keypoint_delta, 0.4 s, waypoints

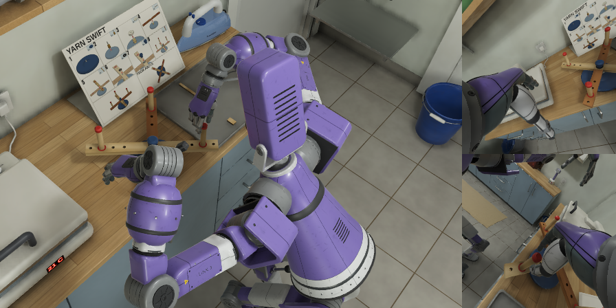R 16 1270 1065, 0 100 -1, -51 -1 -86, 22, tips 15 21 124, 15 73 126, 6 43 73, -10 40 66. L -156 1129 740, 0 100 0, 87 0 -50, 96, tips 15 12 123, 21 -106 124, 4 -106 125, -13 -107 122. Base. Camera 1465, 6 80 60, 100 -8 0

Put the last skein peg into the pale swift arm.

R504458511498499495503499503t500500500i500500500m500500500r500500500 B500500500
